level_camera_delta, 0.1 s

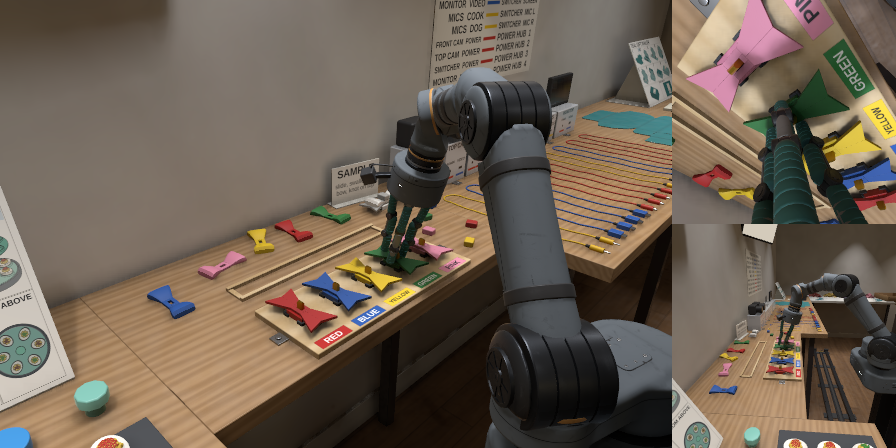R 114 482 904, -19 96 19, 68 27 -68, 26. Base. Camera 1383, 0 43 91, 100 0 0

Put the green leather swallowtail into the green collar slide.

R500500500500500500514 B500500500
